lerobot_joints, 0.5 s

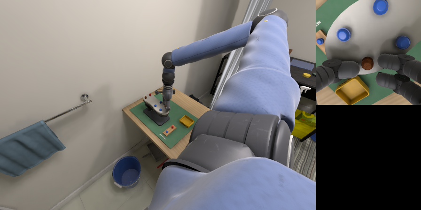R joints -29 101 4 115 -64 -2 165, 506 -642 155, 0 0 -100, 68 -73 0, 24, tips 0 -24 158, 15 22 159, -15 22 160. Torso joints 828. Base. Head -50 44. Camera 106 -72 848, 46 -55 -70, -76 -65 0
{"j1.pos": -28.6, "j2.pos": 100.5, "j3.pos": 4.1, "j4.pos": 115.0, "j5.pos": -63.7, "j6.pos": -2.1, "j7.pos": 164.6, "grip.pos": 15, "thumb_x.pos": 0.0, "thumb_y.pos": -24.1, "thumb_z.pos": 157.9, "index_x.pos": 15.2, "index_y.pos": 21.9, "index_z.pos": 159.3, "middle_x.pos": -15.2, "middle_y.pos": 22.1, "middle_z.pos": 159.7, "t1.pos": 828.1, "forward.pos": 0.0, "left.pos": 0.0, "turn_left.pos": 0.0, "pan.pos": -49.7, "tilt.pos": 43.9}

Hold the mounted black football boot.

{"j1.pos": -26.3, "j2.pos": 100.0, "j3.pos": 3.1, "j4.pos": 115.3, "j5.pos": -65.1, "j6.pos": -2.0, "j7.pos": 164.6, "grip.pos": 9, "thumb_x.pos": 0.0, "thumb_y.pos": -19.1, "thumb_z.pos": 159.0, "index_x.pos": 15.2, "index_y.pos": 16.6, "index_z.pos": 159.9, "middle_x.pos": -15.2, "middle_y.pos": 17.1, "middle_z.pos": 159.7, "t1.pos": 827.8, "forward.pos": 0.2, "left.pos": 0.0, "turn_left.pos": 0.0, "pan.pos": -49.7, "tilt.pos": 44.0}
